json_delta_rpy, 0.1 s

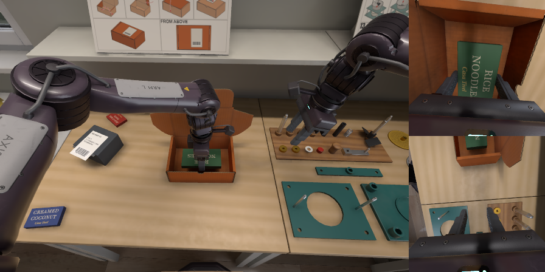R 490 -260 213, 2 21 -98, 100 -2 1, 40. L 512 7 54, -1 0 -100, -100 1 1, 74. Base. Head 0 51. Camera 134 -3 651, 63 0 -78, 0 -100 0

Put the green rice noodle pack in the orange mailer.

{"left": {"position": {"x": -0.1, "y": 0.3, "z": -7.4}, "rotation": {"roll": 0.1, "pitch": -0.2, "yaw": 0.0}, "grip": 0.65}}
